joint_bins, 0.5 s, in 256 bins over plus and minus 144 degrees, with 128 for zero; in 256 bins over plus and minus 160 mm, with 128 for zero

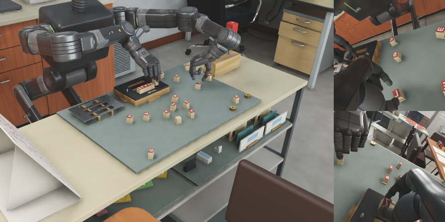R joints 120 10 -94 116 56 -86 113, 477 91 81, 14 21 -97, 99 0 14, 6, tips 16 32 124, 16 60 125, 7 45 63, -10 43 56, -22 42 51. L joints 114 33 -98 52 129 -114 -121, 566 263 63, 0 0 -100, 84 54 -1, 15, tips 15 -26 124, 15 -68 125, 6 -43 74, -10 -40 66, -21 -39 59. Torso joints 123. Base. Camera 1498 -897 793, -59 62 -52, 70 71 4

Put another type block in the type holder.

128 128 127 129 127 127 129 0 128 128 128 128 128 128 128 128 128 128 128 128 128 128 128 128 128 128 128 128 128 128 38 128 128 128 128 128 128 128 128 128 128 128 128 128 128 128 128 128 128 128
